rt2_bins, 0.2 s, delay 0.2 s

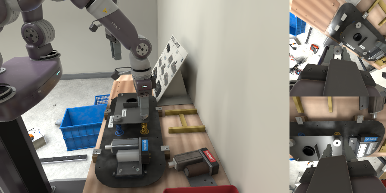R 501 -86 116, 0 0 -100, 17 -99 0, 41. L 392 152 241, 0 1 -100, 42 -91 -1, 28. Base. Camera 512 -696 497, -1 88 -48, 100 -2 -5

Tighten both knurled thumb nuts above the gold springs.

0 128 128 128 128 128 128 143 129 121 108 127 127 156 251 128 128 128
